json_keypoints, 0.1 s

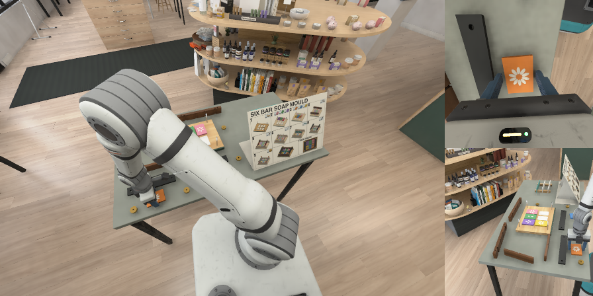R 314 386 838, 0 0 -100, -97 -25 -1, 66. Base. Camera -4 137 1563, 59 -11 -80, -18 -98 0
{"arm": {"points": [313.5, 385.8, 958.0, 355.8, 396.5, 838.2, 272.4, 375.4, 837.7]}, "base": [0.0, 0.0, 0.000]}

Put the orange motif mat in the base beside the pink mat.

{"arm": {"points": [313.8, 386.1, 957.2, 355.8, 397.0, 837.3, 272.6, 375.1, 837.0]}}
